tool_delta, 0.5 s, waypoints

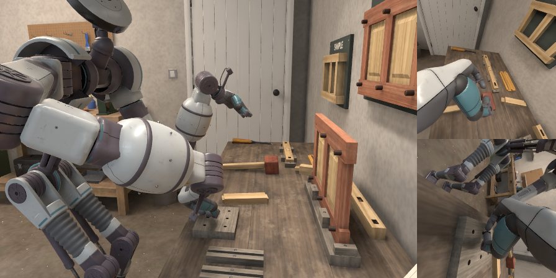R -13 429 871, 43 76 48, -76 1 65, 0, tips 24 42 134, 27 69 136, 9 54 91. L 180 208 1337, 69 68 -26, -19 -18 -97, 12, tips 24 -35 133, 26 -81 136, 9 -54 93. Base. Camera 466, -1 22 98, 100 2 0

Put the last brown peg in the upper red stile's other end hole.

R473499468t500508497i501493497m500500492 L500500499500500500499t501500500i499499500m500500499 B500500500
